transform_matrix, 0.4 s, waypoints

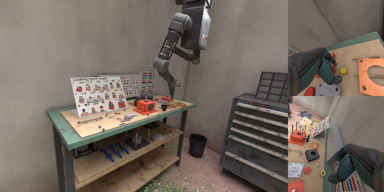R 365 -157 404, -1 0 -100, 65 76 0, 60, tips 15 9 124, 21 84 126, 4 85 125, -12 85 122. L 168 -111 59, -1 1 -100, -27 96 1, 23, tips 15 -20 124, 15 -73 125, 6 -43 74, -10 -40 66. Base. Camera -353 1308 425, 51 -82 -24, -84 -54 6
right matrix: -0.763 0.646 -0.007 0.365 0.646 0.763 0.004 -0.157 0.008 -0.002 -1.000 0.404; gripper: 0.060; thumb: 0.015 0.009 0.124; index: 0.021 0.084 0.126; middle: 0.004 0.085 0.125; ring: -0.012 0.085 0.122
left matrix: -0.962 -0.272 -0.010 0.168 -0.272 0.962 0.008 -0.111 0.008 0.010 -1.000 0.059; gripper: 0.023; thumb: 0.015 -0.020 0.124; index: 0.015 -0.073 0.125; middle: 0.006 -0.043 0.074; ring: -0.010 -0.040 0.066
base: 0.000 0.000 0.000

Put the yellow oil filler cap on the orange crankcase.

right matrix: -0.763 0.646 -0.007 0.364 0.646 0.763 0.004 -0.158 0.008 -0.002 -1.000 0.404
left matrix: -0.961 -0.278 -0.012 0.160 -0.278 0.961 0.007 -0.116 0.009 0.010 -1.000 0.044
